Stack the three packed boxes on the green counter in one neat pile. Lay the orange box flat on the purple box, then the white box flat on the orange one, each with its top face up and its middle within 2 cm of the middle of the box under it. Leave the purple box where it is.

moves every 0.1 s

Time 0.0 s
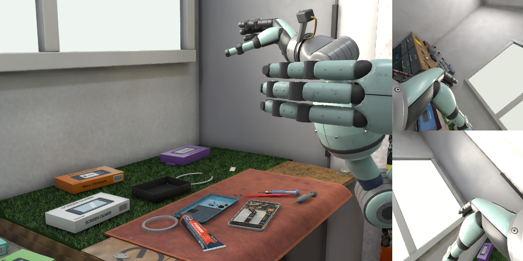C510 R523496487409512540532457584096t515488623i521606624m504606625r487607622e596574466 L532509367449501586586509551096t515512623i521394624m504394625r487393622e602554274

R502499500 L501499500
Rt500499499i500502499
Rt500492497i500509496m500505498r500503499
Rt498485492i500516491m500513492r500510495
Rt499480487i500522485m500519487r500513492
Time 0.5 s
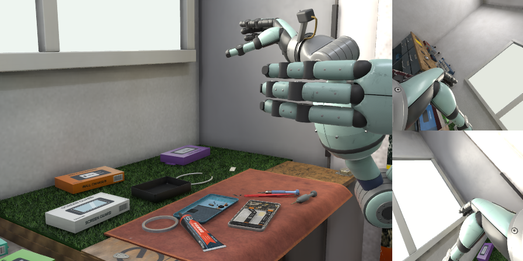C510 R523496487409512540532457584096t515481620i521611622m504611623r487610620e596574466 L532509367449501586586509551096t515512623i521394624m504394625r487393622e602554274

Rt500483487i500515488m500518486r500520485
Rt501490490i500511489m500513490
Rt501496495
Rr500504496
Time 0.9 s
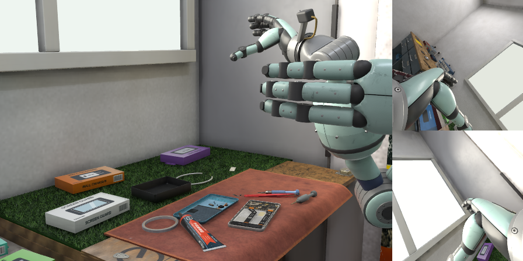C510 R523496487409512540532457584096t515464607i521629608m504630609r487629606e596574466 L532509367449501586586509551096t515512623i521394624m504394625r487393622e602554274

Ri500499501m500499501r500499500
R496499501502499498500t500503504i500495505m500495504r500495504
R488499501505498495500t500507507i500491507m500492507r500491507
R480498501508497491500t500510508i500489508m500490508r500490509
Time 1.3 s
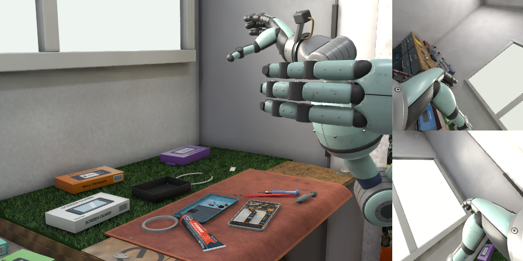C510 R521496487409514540529453583096t515467610i521625612m504626612r487625609e595573467 L532509367449501586586509551096t515512623i521394624m504394625r487393622e602554274

R475498501510496489500t500511507i500489508m500489508r500489508
R472499501511495487500t500509505i500489507m500488507r500489508e488486519
R470500501512495487500i500489507m500488507r500489507e488484521
R470500501512495486500t500504502i500494503m500495503r500495503e488483519 L502499501
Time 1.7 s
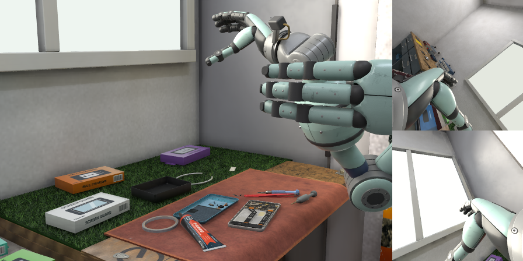C510 R508496487410524537514436576096t515479618i521612621m504612622r487612619e592568475 L532509367449501586586509551096t515512623i521394624m504394625r487393622e601554274

R470501501512495486500t500504503i500495503m500496503r500495503e489483517
R470502501512494486500t500506504i500497502m500497502e489483517
R471504501512494486500t500504502i500499500m500499500e489483516
R472504502512495486500t500510502i500492503m500494501e488482514
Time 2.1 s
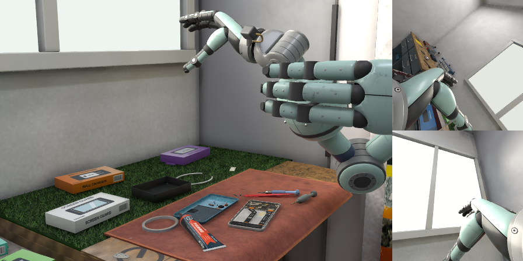C510 R497498488413535536497425566096t515483621i521607624m504608625r487608622e589561483 L532509367449501586586509551096t515512623i521394624m504394625r487393622e602554274

R473505502512495486500t500502501i500499501m500499501e488482513
R473505502512494487500t500506502i500498501m500499501e488482512
R474507502512494487500t500499501i500502499e488482511
R474507502513495486500e488481509
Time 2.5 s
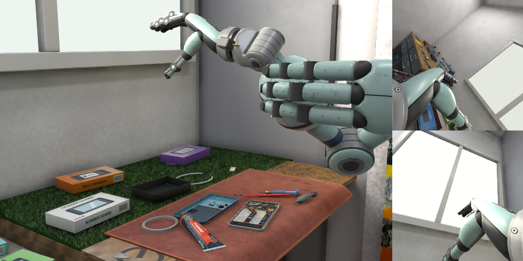C510 R483501488420547537474417548096t515490623i521603625m504606625r487607622e586553490 L532509367449501586586509551096t515512623i521394624m504394625r487393622e601554274

R475507503513495486500e487481507
R476508503512494486500t500499500e487481506
R477509504512494486500e486482505
R478509504512495486500e485481503
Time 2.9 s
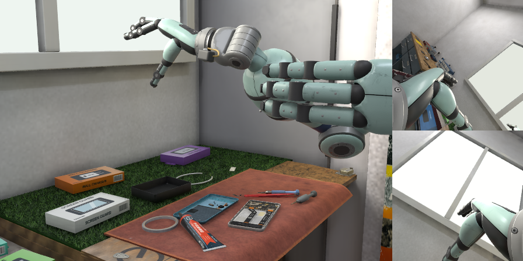C510 R472505490428556541453417530096t515488623i521602626m504606625r487607622e582545495 L532509367449501586586509551096t515512623i521394624m504394625r487393622e602554274

R478510505512495487500
R479509505512494487500
R480510506512494486500
R481510507512495486500
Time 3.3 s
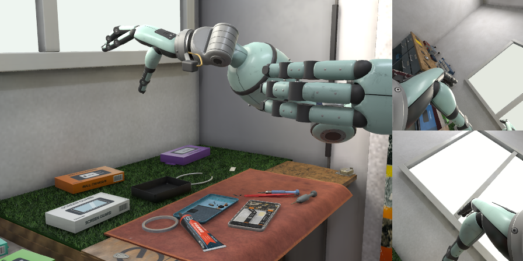C510 R463510492437562547435425512096t515488623i521602626m504606625r487607622e579538497 L532509367449501586586509551096t515512623i521394624m504394625r487393622e602554274

R481510507512495486500
R482510508512494486500
R483510509512494487500
R484510509512495487500
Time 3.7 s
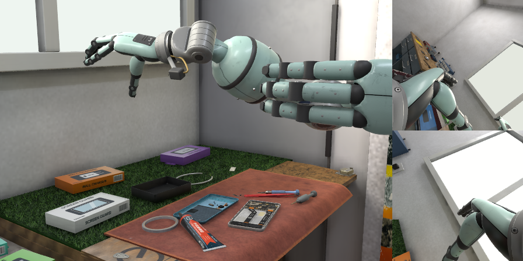C510 R455515496446565554421439494096t515488623i521602626m504606625r487607622e574531498 L532509367449501586586509551096t515512623i521394624m504394625r487393622e602554274

R484510510512495486500
R485509510512495486500
R486509511512495487500
R487509512512495487500
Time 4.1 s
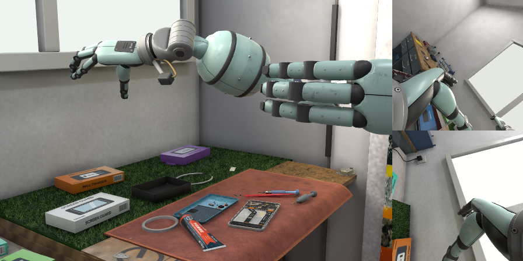C510 R448520501455565562411459479096t515488623i521602626m504606625r487607622e569524495 L532509367449501586586509551096t515512623i521394624m504394625r487393622e602554274

R488508513512495486500
R489508513511495486500
R490507512511495487500
R492505512510495489500
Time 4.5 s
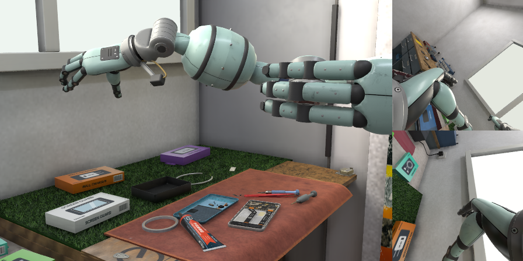C510 R443523507464562570407482468096t515488623i521602626m504606625r487607622e563518491 L532509367449501586586509551096t515512623i521394624m504394625r487393622e602554274

R494504510508496491500
R496503510507497492500
R497502507506498493500
R499501505504499496500
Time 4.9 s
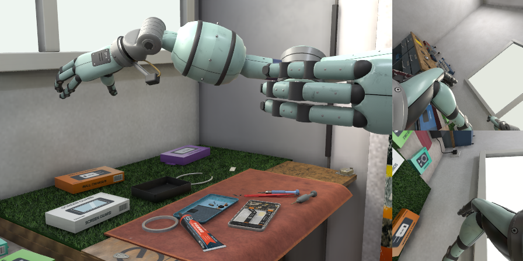C510 R439525511468558575407498462096t515488623i521602626m504606625r487607622e559513486 L532509367449501586586509551096t515512623i521394624m504394625r487393622e602554274

hold
hold
R504499500
hold
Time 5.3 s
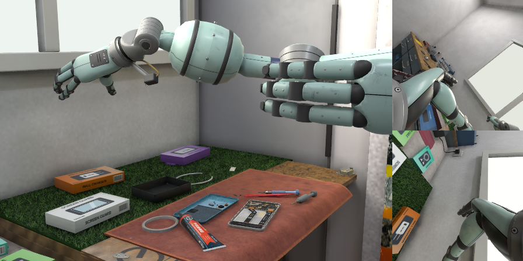C510 R439525511468558575408499462096t515488623i521602626m504606625r487607622e558512486 L532509367449501586586509551096t515512623i521394624m504394625r487393622e602554274

hold
R505499500
hold
R504498500
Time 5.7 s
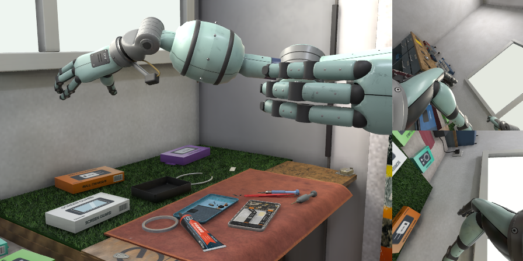C510 R440525512468558575408499462096t515488623i521602626m504606625r487607622e559513486 L532509367449501586586509551096t515512623i521394624m504394625r487393622e602554274

hold
hold
R503500499
R503503500e491499488 L502503501e499503500
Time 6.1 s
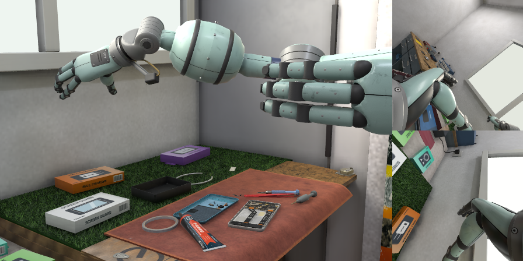C510 R439525511468558575408499462096t515488623i521602626m504606625r487607622e558513486 L532509367449501586586509551096t515512623i521394624m504394625r487393622e602554274

R503509500e491505488 L502509501e499509500
R504516500e491513487 L501516500e499516500
R503522499e491518486 L501522500e500520500
R503526499e491521487 L501527500e503524500
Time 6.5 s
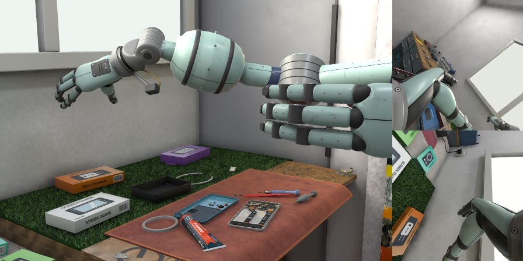C510 R439532511468558575408499462096t515488623i521602626m504606625r487607622e559518486 L532516367449501586586509551096t515512623i521394624m504394625r487393622e602560274

R503525500e491520487 L501526501e502523500
R503521500e491518487 L501521501e500521500
R503520500e491517487 L502519501e499519500
R503518499e491517487 L502518500e498519500
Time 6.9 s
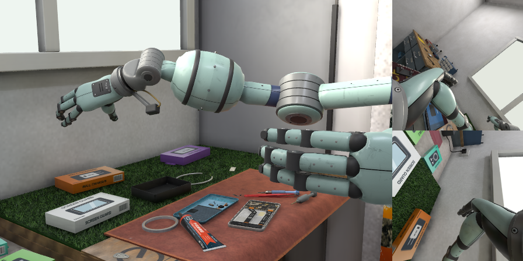C510 R439542511468558575408499462096t515488623i521602626m504606625r487607622e559528486 L532526367449501586586509551096t515512623i521394624m504394625r487393622e603570274

R503519500e491518487 L502519500e498519499
R503519500e491518487 L501519501e497520500
R503521499e492519487 L501521501e499520500
R503520499e492518487 L501520501e499520500
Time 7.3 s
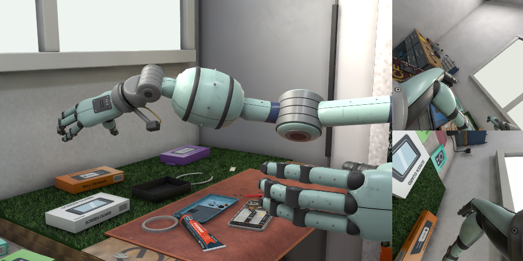C510 R439550511468558575408499462096t515488623i521602626m504606625r487607622e558537486 L532535367449501586586509551096t515512623i521394624m504394625r487393622e603579274

R503519500e492517487 L502520500e499519499
R503519500e492517488 L502519500e498520499
R503520500e492519488 L501520500e498521500
R503518500e491518487 L501518501e496519500
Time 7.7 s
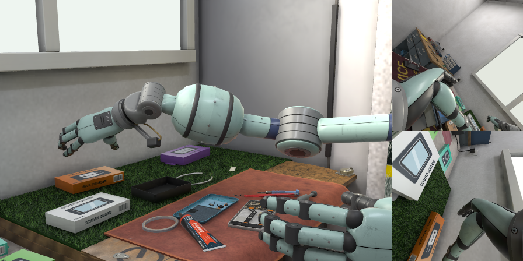C510 R439559511468558575408499462096t515488623i521602626m504606625r487607622e558545486 L532543367449501586586509551096t515512623i521394624m504394625r487393622e603587274

R503512500e491513487 L501512501e494514500
R503505500
R503500500
L502499500
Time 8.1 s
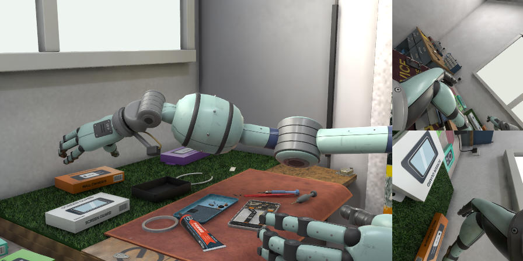C510 R439562512468558575408499462096t515488623i521602626m504606625r487607622e558549486 L532546367449501586586509551096t515512623i521394624m504394625r487393622e601591274

hold
hold
hold
hold
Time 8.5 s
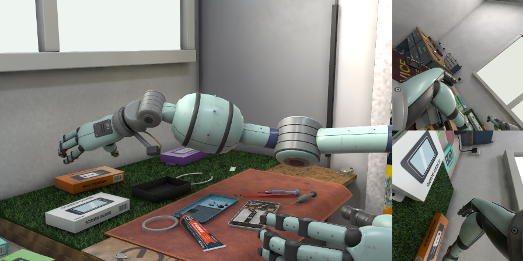C510 R439562511468558575408499462096t515488623i521602626m504606625r487607622e558549486 L532547367449501586586509551096t515512623i521394624m504394625r487393622e602591274

Re495491493
hold
R503498501500500500500e494488493
Re494488492
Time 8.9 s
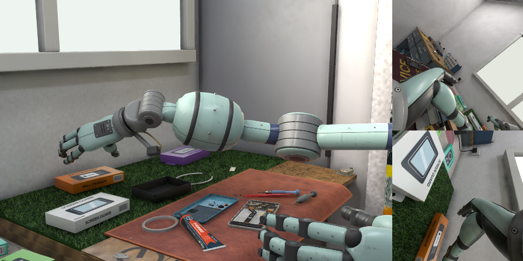C510 R439563511468558575408499462096t515488623i521602626m504606625r487607622e559546488 L532547367449501586586509551096t515512623i521394624m504394625r487393622e601591274

hold
hold
hold
R499508501
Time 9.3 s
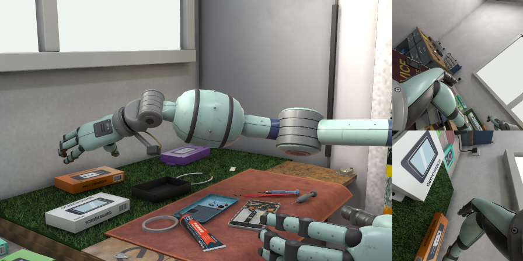C510 R439562512468558575408499462096t515488623i521602626m504606625r487607622e559544488 L532547367449501586586509551096t515512623i521394624m504394625r487393622e602591274

R494516502
R492523502500499500500
R494525502
R498524501
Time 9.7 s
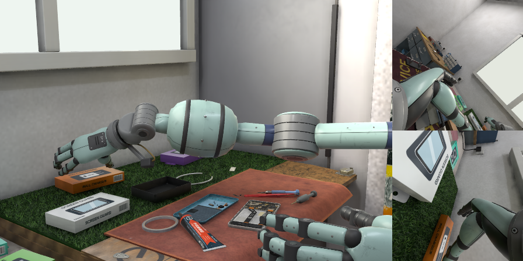C510 R436570513468558575408500461096t515488623i521602626m504606625r487607622e556546483 L532547367449501586586509551096t515512623i521394624m504394625r487393622e602591274

R502521499
R505517499
R506513499
R510506502
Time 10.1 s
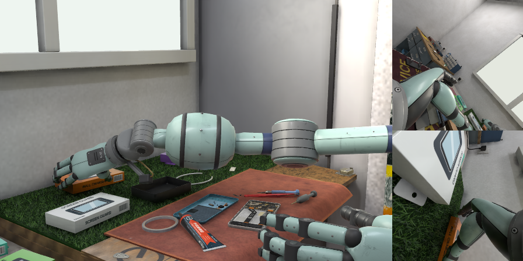C510 R434579513468558575408500461096t515488623i521602626m504606625r487607622e555549481 L532547367449501586586509551096t515512623i521394624m504394625r487393622e602591274

R514501506
R519500508e507503511
R521500507
R522499506
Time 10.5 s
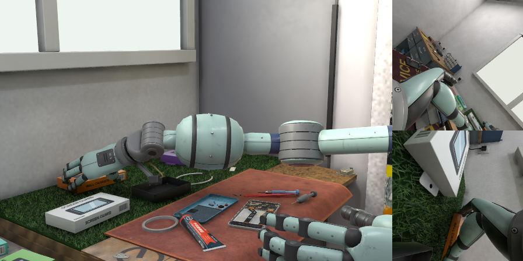C510 R440580516468557575408499461096t515488623i521602626m504606625r487607622e561551490 L532547367449501586586509551096t515512623i521394624m504394625r487393622e602591274

R522499505
R521499505
R521500506
R521500508
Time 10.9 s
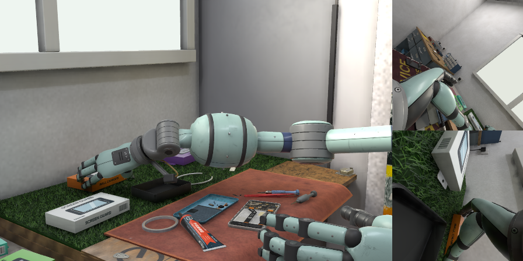C510 R448579518468557575408499461096t515488623i521602626m504607625r487607622e569552499 L532547367449501586586509551096t515512623i521394624m504394625r487393622e602591274

R520500509
R520500509
R519499510
R519499511
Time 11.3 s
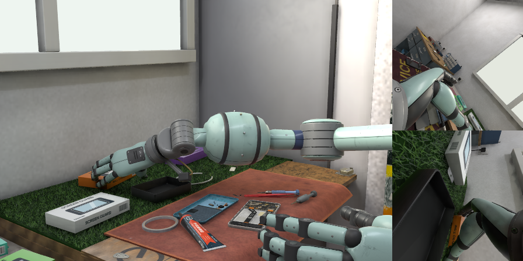C510 R455580521467557575408499461096t515488623i521602626m504607625r487607622e576552506 L532547367449501586586509551096t515512623i521394624m504394625r487393622e602591274

R518499511
R518500511
R518500512
R519500512
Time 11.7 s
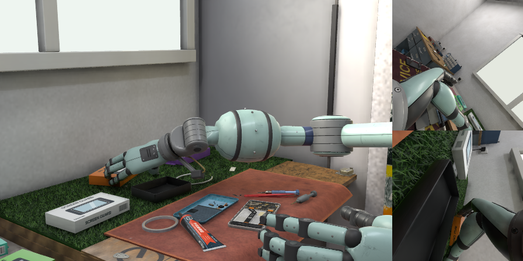C510 R463579526467557575408499461096t515488623i521602626m504607625r487607622e583551511 L532547367449501586586509551096t515512623i521394624m504394625r487393622e602591274

R519500510
R517499508
R513499506
R508499502
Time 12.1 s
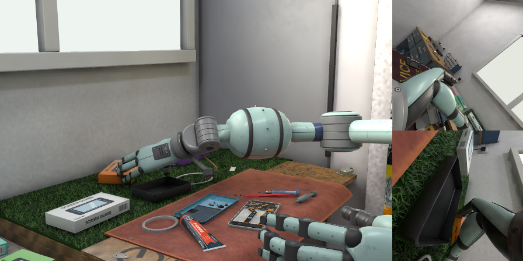C510 R469580530468557575408499461096t515488623i521602626m504607625r487607622e590550515 L532547367449501586586509551096t515512623i521394624m504394625r487393622e602591274

R504498498
R501494495
R501489494
R501491496
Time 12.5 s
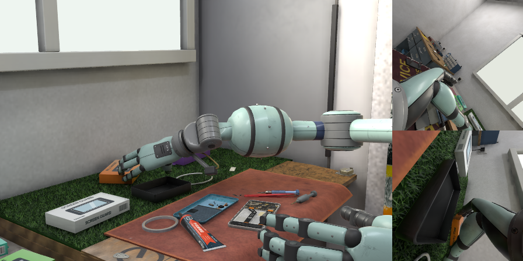C510 R470578529468557575408499461096t515488623i521602626m504606625r487607622e590549515 L532547367449501586586509551096t515512623i521394624m504394625r487393622e602591274

hold
hold
hold
R502490499t500498499i500507498m500502499r500502499
